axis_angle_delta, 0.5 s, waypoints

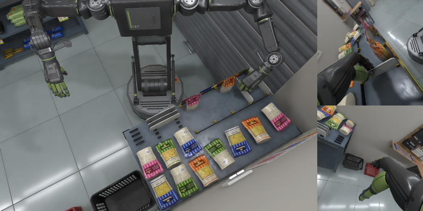R 401 -379 245, -1 1 -100, 98 19 -1, 96, tips 15 -12 123, 21 106 124, 4 106 125, -13 107 122, -28 104 102. L 357 524 63, 5 -3 -100, -51 86 -5, 0, tips 14 -40 125, 23 -54 126, 6 -56 126, -10 -41 61, -22 -41 55. Base. Camera 915 100 1170, -39 -4 -92, 1 100 -4

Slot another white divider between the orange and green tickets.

right position: 0.1 0.0 0.0; rotation: -0.09 -0.26 0.96 0.4; thumb: 0.0 0.0 0.0; index: 0.0 0.0 0.0; middle: 0.0 0.0 0.0; ring: 0.0 0.0 0.0; little: 0.0 0.0 0.0
left position: 0.1 0.0 -1.1; thumb: 0.1 0.0 0.0; index: 0.0 0.1 0.0; middle: 0.0 0.1 0.0; ring: 0.0 0.0 0.0; little: 0.0 0.0 0.0
base: 0.0 0.0 0.0
